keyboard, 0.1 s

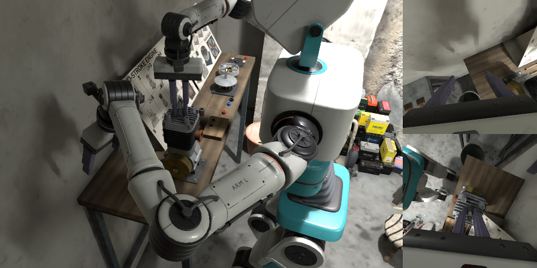R -63 570 780, 0 100 0, -100 0 7, 20. L -262 595 603, -35 91 23, 54 0 84, 93. Base. Camera 824, 0 65 76, 100 0 0

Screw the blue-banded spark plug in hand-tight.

R> d1 w1 e12 x20
